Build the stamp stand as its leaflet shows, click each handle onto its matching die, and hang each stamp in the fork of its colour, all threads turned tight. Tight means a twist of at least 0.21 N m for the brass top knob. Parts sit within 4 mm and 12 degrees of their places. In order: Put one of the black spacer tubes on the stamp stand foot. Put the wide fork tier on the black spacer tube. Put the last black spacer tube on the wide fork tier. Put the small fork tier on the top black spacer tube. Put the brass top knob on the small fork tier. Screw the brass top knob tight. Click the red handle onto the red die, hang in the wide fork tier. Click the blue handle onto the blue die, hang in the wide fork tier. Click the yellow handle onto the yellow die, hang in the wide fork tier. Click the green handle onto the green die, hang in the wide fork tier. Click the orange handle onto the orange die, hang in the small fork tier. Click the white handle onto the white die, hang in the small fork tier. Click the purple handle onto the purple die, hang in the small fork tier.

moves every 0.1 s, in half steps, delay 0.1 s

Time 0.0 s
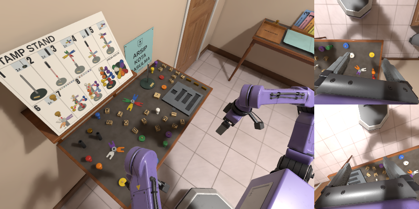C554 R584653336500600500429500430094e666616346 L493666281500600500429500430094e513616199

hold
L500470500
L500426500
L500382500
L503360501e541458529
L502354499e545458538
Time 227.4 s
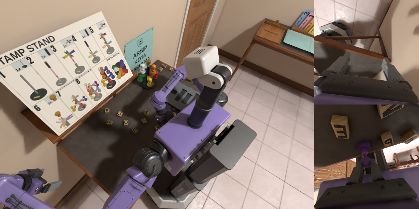C554 R531711353542574448577500563027e561664447 L391696284515594531411500545094e455677239

R502504499
R502508499
R502512499
R500514500
R500516500
R500520500
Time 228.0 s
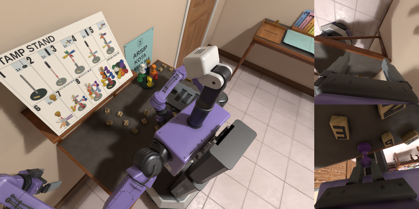C554 R531712353543574448578500563027e561665447 L391696284515594531411500545094e455677239

hold
hold
R500518500
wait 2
R499482503
R499448512503506501500e520470508
R499426545498516501500
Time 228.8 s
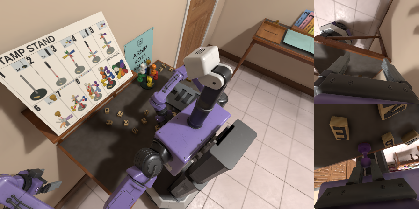C554 R531712353543574447577500563027e561665447 L391696284515594531411500545094e455678239

R499422580494526501500
R498438612489532501500
R497450628488534499500
R496458635488532499500
R495460638490530498500
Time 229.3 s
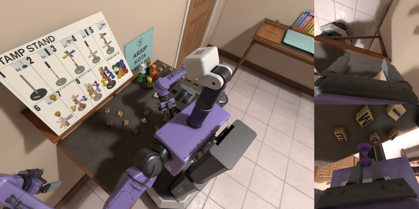C554 R531699368532572438587503549027e581659452 L391696284515594531411500545094e454678239

R495460638493530499500e606498494
R493460639495530498500
R491460639497532499500
R489458640497532499500
R489458638500534500500
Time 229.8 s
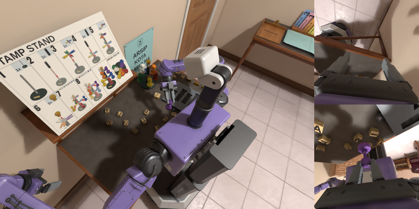C554 R529691396518568429596505529027e601658451 L391696284515594531411500545094e455677239

R489456638503534501500
R487456639507534501500
R485454640509536500500
R480452640509536500500e497488499
R476454640510538502500
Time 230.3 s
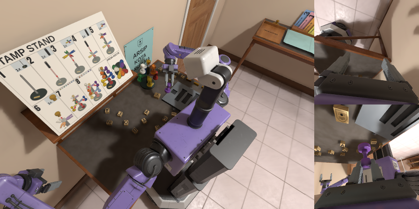C554 R527682423501570428600505506027e608655449 L391696284515594531411500545094e455677239

R469458639510538502500
R460464639510540502500
R448470638507540501500
R436478635505542497500
R423488627503540496500
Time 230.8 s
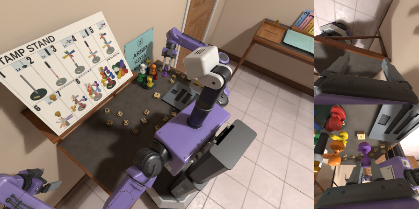C554 R520674451482573435598506480027e603652450 L391696284515594531411500545094e455678239

R412496622501540497500e390490506
R402504615500540496500e370498498
R395512605497542495500
R397516580497546495500
R406518554497546495500
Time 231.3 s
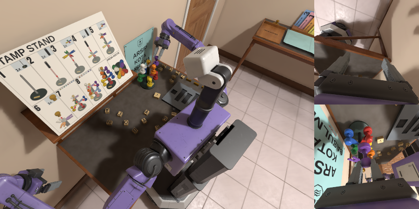C554 R503673475468574441589503454027e580649451 L391696284515594531411500545094e455677239

R434512529500534496500
R465506515
R486504509500508500500
R497502504
hold
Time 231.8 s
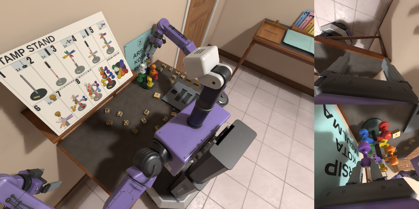C554 R490675482458575448578500437027e567649448 L391696284515594531411500545094e455677239

hold
hold
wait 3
R500504478
R501506455
R502506444
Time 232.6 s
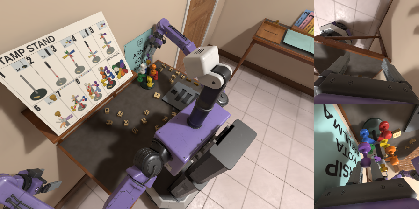C554 R490675482458574448577500437027e568649448 L391696284515594531411500545094e455677239

R504502447
R503504461
R501508475
hold
hold
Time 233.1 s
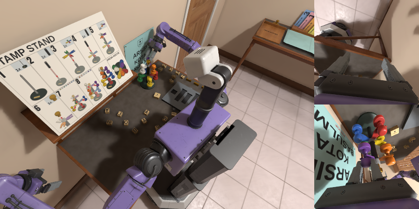C554 R490677473458574448577500437027e579649451 L391696284515594531411500545094e455677239

hold
hold
R500500500500500500516
hold
hold
hold
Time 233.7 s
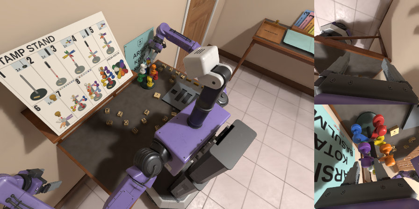C554 R490677472458574448577500437043e580650451 L391696284515594531411500545094e455677239

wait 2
R517476516500504500500
R537456536502510499500
R567452552504526498500
R593466560505540496500
R611484560505550496500e625506498
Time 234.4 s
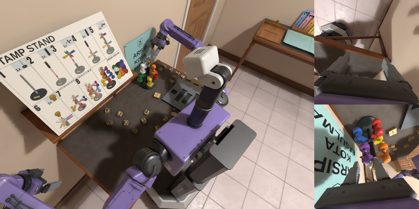C554 R497672478454575453572500431043e583647450 L391697284515594531411500545094e455677239

R621494559505554496500
R622498557504556494500
R622500557504556494500
R622500557501556493500
R622502557501554493500
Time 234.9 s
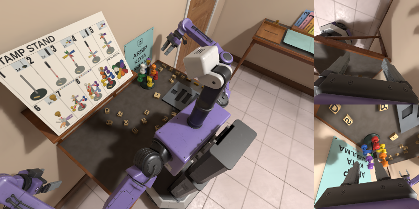C554 R521670489443578475541501409043e608649448 L391696284515594531411500545094e455677239

R614500554501554493500
R600502547501550493500
R567500530500536496500
R536500516501520497500
hold
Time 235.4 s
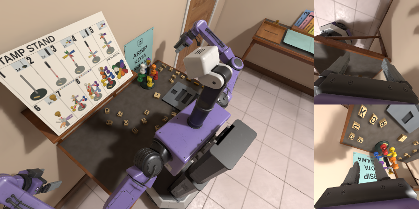C554 R541670499441580495508500400043e625653442 L391696284515594531411500545094e455677239

hold
hold
hold
hold
hold
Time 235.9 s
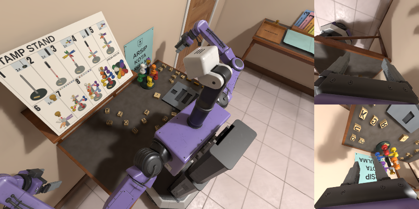C554 R542671499441581496507500400043e626654441 L391696284515594531411500545094e455677239

hold
hold
hold
hold
hold
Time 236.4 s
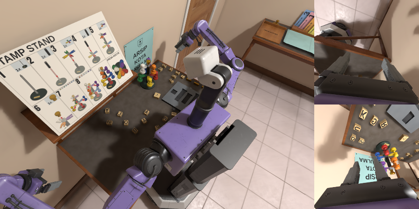C554 R542671499441581496507500400043e626654441 L391696284515594531411500545094e455677239

done
